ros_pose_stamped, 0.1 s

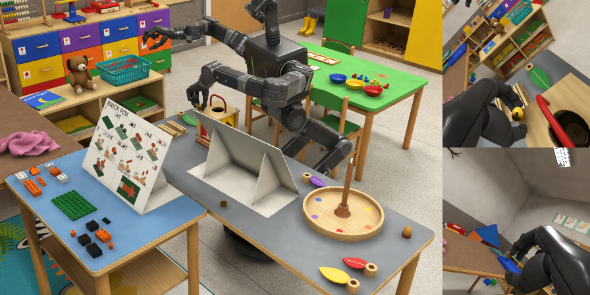R 513 -374 1070, 73 -22 -64, 62 -19 77, 26, tips 15 26 124, 24 67 126, 6 67 126, -10 41 66, -21 40 60. L 440 29 905, 0 1 -100, -21 98 1, 28, tips 14 -25 124, 24 -68 125, 6 -68 125, -10 -40 62, -22 -40 55. Base. Camera 1268 1744 1812, -41 -76 -51, -88 47 2
right_pose: {position: {x: 0.5134, y: -0.3736, z: 1.0704}, orientation: {x: 0.729, y: 0.539, z: 0.252, w: 0.339}}
right_gripper: {position: 0.0257}
right_thumb: {thumb_x: 0.0148, thumb_y: 0.0263, thumb_z: 0.1244}
right_index: {index_x: 0.0235, index_y: 0.0671, index_z: 0.1255}
right_middle: {middle_x: 0.0058, middle_y: 0.0668, middle_z: 0.1256}
right_ring: {ring_x: -0.0101, ring_y: 0.0406, ring_z: 0.0660}
right_little: {little_x: -0.0212, little_y: 0.0395, little_z: 0.0598}
left_pose: {position: {x: 0.4401, y: 0.0290, z: 0.9053}, orientation: {x: -0.104, y: 0.995, z: 0.004, w: 0.002}}
left_gripper: {position: 0.0279}
left_thumb: {thumb_x: 0.0142, thumb_y: -0.0252, thumb_z: 0.1241}
left_index: {index_x: 0.0238, index_y: -0.0680, index_z: 0.1251}
left_middle: {middle_x: 0.0064, middle_y: -0.0681, middle_z: 0.1252}
left_ring: {ring_x: -0.0098, ring_y: -0.0402, ring_z: 0.0620}
left_little: {little_x: -0.0218, little_y: -0.0399, little_z: 0.0555}
base: {forward: 0.0000, left: 0.0000, turn_left: 0.000}

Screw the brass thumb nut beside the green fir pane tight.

right_pose: {position: {x: 0.5136, y: -0.3743, z: 1.0705}, orientation: {x: 0.729, y: 0.539, z: 0.252, w: 0.338}}
right_gripper: {position: 0.0262}
right_thumb: {thumb_x: 0.0150, thumb_y: 0.0260, thumb_z: 0.1246}
right_index: {index_x: 0.0235, index_y: 0.0671, index_z: 0.1260}
right_little: {little_x: -0.0218, little_y: 0.0393, little_z: 0.0591}
left_pose: {position: {x: 0.4399, y: 0.0283, z: 0.9052}, orientation: {x: -0.281, y: 0.960, z: 0.003, w: -0.001}}
left_gripper: {position: 0.0281}
left_thumb: {thumb_x: 0.0144, thumb_y: -0.0254, thumb_z: 0.1241}
left_index: {index_x: 0.0239, index_y: -0.0676, index_z: 0.1250}
left_middle: {middle_x: 0.0066, middle_y: -0.0680, middle_z: 0.1253}
left_ring: {ring_x: -0.0098, ring_y: -0.0402, ring_z: 0.0643}
left_little: {little_x: -0.0212, little_y: -0.0397, little_z: 0.0570}
base: {forward: 0.0000, left: 0.0001, turn_left: 0.000}
